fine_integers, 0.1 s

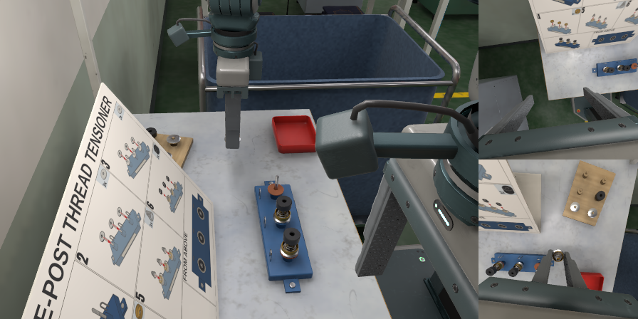R 596 -41 112, -1 0 -100, -11 -99 0, 29. L 505 403 245, 0 0 -100, 0 -100 0, 128. Base. Camera 656 531 555, -9 -75 -66, -99 10 2
59634,-4105,11238,-31360,1783,94,2879,50512,40312,24538,31398,8,-23,12800,0,0,0

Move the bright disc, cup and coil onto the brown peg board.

64752,-8664,10744,-31335,2744,-16,0,50509,40341,24527,31405,9,-14,12800,14,13,2
